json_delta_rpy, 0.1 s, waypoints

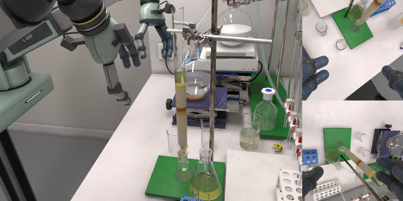R 697 -167 377, 11 48 -87, -12 88 46, 78, tips 0 -53 145, 12 42 146, -12 42 146. L 678 125 324, 17 -41 -90, -53 -80 27, 79, tips 0 53 146, 12 -44 147, -12 -44 147. Camera 899 -654 607, -27 83 -48, 96 26 -9

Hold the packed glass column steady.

{"right": {"position": {"x": 5.8, "y": 0.1, "z": 7.7}, "rotation": {"roll": 7.3, "pitch": -2.3, "yaw": -0.2}, "grip": 0.52, "thumb": {"thumb_x": 0.0, "thumb_y": 6.5, "thumb_z": 0.0}, "index": {"index_x": 0.0, "index_y": -8.6, "index_z": 0.0}, "middle": {"middle_x": 0.0, "middle_y": -8.6, "middle_z": 0.0}}, "left": {"position": {"x": 0.3, "y": -11.9, "z": -6.5}, "rotation": {"roll": -6.1, "pitch": -6.0, "yaw": -5.2}, "grip": 0.55, "thumb": {"thumb_x": 0.0, "thumb_y": -6.4, "thumb_z": 0.0}, "index": {"index_x": 0.0, "index_y": 4.6, "index_z": 0.0}, "middle": {"middle_x": 0.0, "middle_y": 4.6, "middle_z": 0.0}}}
